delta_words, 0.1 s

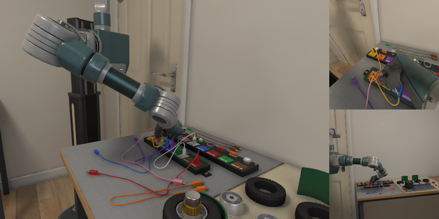R -11 251 711, -41 78 47, 71 -5 71, 0, tips 17 38 124, 16 56 126, 7 45 62, -10 43 56, -22 42 51. Base. Camera 293, 1 21 98, 100 -3 0

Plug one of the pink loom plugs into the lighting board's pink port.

R left 3 down 10 tipaway 0t502528487i507469483m500500500r500499501l501500500 B500500500
